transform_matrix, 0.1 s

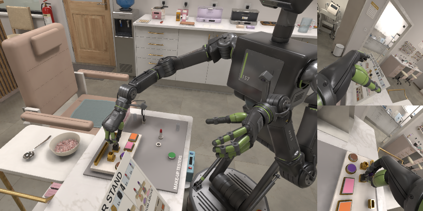R 632 -253 88, 8 4 -100, 91 41 9, 2, tips 15 38 124, 24 53 125, 4 57 125, -10 43 56, -22 42 51. L 506 151 379, 79 -54 -29, -60 -78 -17, 96, tips 15 12 123, 21 -106 124, 4 -106 125, -13 -107 122, -28 -104 102. Base. Camera 860 415 738, -47 -69 -56, -84 55 2
right matrix: -0.415 0.907 0.075 0.632 0.910 0.413 0.040 -0.253 0.005 0.085 -0.996 0.088; gripper: 0.002; thumb: 0.015 0.038 0.124; index: 0.024 0.053 0.125; middle: 0.004 0.057 0.125; ring: -0.010 0.043 0.056; little: -0.022 0.042 0.051
left matrix: 0.134 -0.599 0.790 0.506 -0.304 -0.783 -0.542 0.151 0.943 -0.168 -0.287 0.379; gripper: 0.096; thumb: 0.015 0.012 0.123; index: 0.021 -0.106 0.124; middle: 0.004 -0.106 0.125; ring: -0.013 -0.107 0.122; little: -0.028 -0.104 0.102
base: 0.000 0.000 0.000

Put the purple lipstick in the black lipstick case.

right matrix: -0.414 0.907 0.072 0.631 0.910 0.412 0.039 -0.254 0.006 0.081 -0.997 0.080; gripper: 0.000; thumb: 0.017 0.059 0.115; index: 0.021 0.044 0.121; middle: 0.005 0.043 0.118; ring: -0.010 0.042 0.056; little: -0.021 0.042 0.051
left matrix: 0.133 -0.599 0.790 0.506 -0.304 -0.783 -0.542 0.151 0.943 -0.168 -0.286 0.379
